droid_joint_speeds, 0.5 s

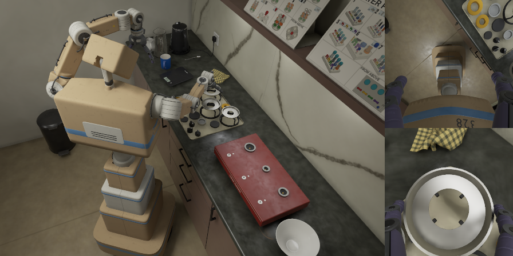R joints 52 5 9 46 3 -61 83, 669 -374 79, 57 -6 -82, -10 -99 0, 126, tips 0 -75 146, 0 77 145. L joints 159 -19 -139 63 -12 88 -58, 347 -14 455, 0 0 -100, 0 -100 0, 126, tips 0 75 146, 0 -74 147. Torso joints 578. Base. Camera -925 -585 1333, 68 14 -72, 23 -97 3

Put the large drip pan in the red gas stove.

[0.00, 0.00, 0.00, 0.00, 0.00, 0.00, 0.00, 0.09, 0.000, 0.044, 0.012, 0.000, -0.064, 0.011, 0.00, 0.00, 0.00, 0.00, 0.00, 0.00, 0.00, 0.00, 0.000, 0.000, 0.000, 0.000, 0.000, 0.000, 0.000, 0.000, 0.000, 0.000]
